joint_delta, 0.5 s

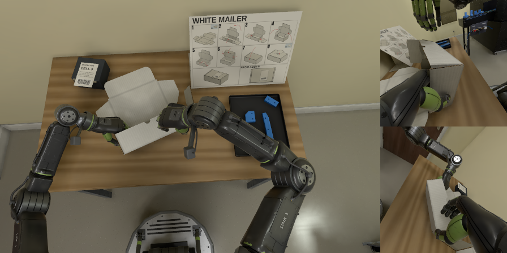R joints 78 40 -58 105 87 -80 -9, 473 -97 215, 7 -7 -100, 35 93 -4, 40, tips 15 20 125, 21 74 125, 4 74 126, -12 75 121, -28 77 109. L joints 52 28 -39 76 92 -90 -36, 485 106 72, -34 -17 -92, -25 96 -9, 3, tips 19 -38 123, 20 -58 124, 4 -56 123, -12 -58 120, -28 -63 109. Torso joints 426. Base. Camera 207 -127 938, 35 -3 -93, -7 -100 0

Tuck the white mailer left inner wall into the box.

R471525503576436558625500t500500500i500500500m500500500r500500500l500500500 L430566513673446609419497t496481492i500508497m501507497r500500500l500500500 B500500500
